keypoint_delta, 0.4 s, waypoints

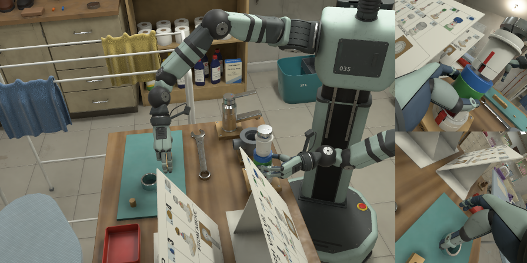R -139 831 908, 1 100 1, 2 1 -100, 78, tips 12 -6 105, 20 84 105, 5 85 105, -8 34 55. L 166 860 910, -91 9 40, 40 2 91, 51, tips 16 -8 105, 20 -72 107, 7 -71 105, -9 -37 47. Base. Camera 950, -3 62 78, 100 6 0

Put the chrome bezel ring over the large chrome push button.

R446535501526499491471499507t500500500i500500500m500500499r501500500 L498509498495499489506502516t500460488i498510500m498522494r500500500 B500500500
